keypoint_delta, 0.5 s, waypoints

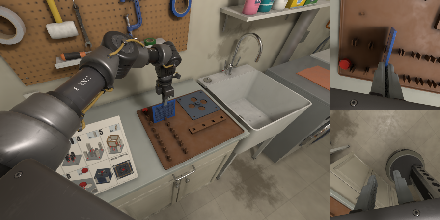R 476 393 20, 0 100 0, -9 0 -100, 30. L -1 563 602, -1 100 -1, 44 0 -90, 3. Base. Head 25 46. Camera 1590, 0 72 70, 100 0 0

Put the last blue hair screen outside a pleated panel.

R500500500 L500370500498501505502501497 B500500500 E500500
